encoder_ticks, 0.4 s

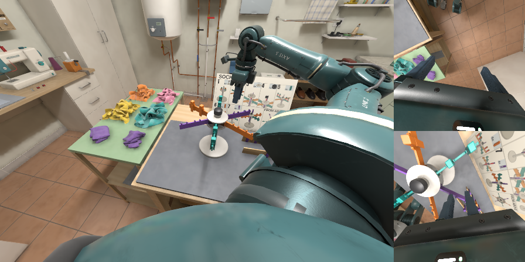R joints 87 93 -72 103 -87 104 -6, 344 -508 263, 1 0 -100, 29 -96 0, 26. L joints -26 141 59 88 -43 107 -138, 387 228 506, 0 0 -100, 0 100 0, 110. Torso joints 444. Base. Head -42 44. Camera 90 -55 546, 54 -48 -69, -67 -74 0
3033,3105,1229,3217,1061,3231,1975,26,1756,3657,2721,3045,1553,3264,483,110,444,0,0,2048,1571,2549

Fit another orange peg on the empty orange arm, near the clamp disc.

3047,3303,1105,3249,1045,3127,1727,26,1757,3659,2722,3041,1554,3267,482,110,443,0,0,2048,1572,2548
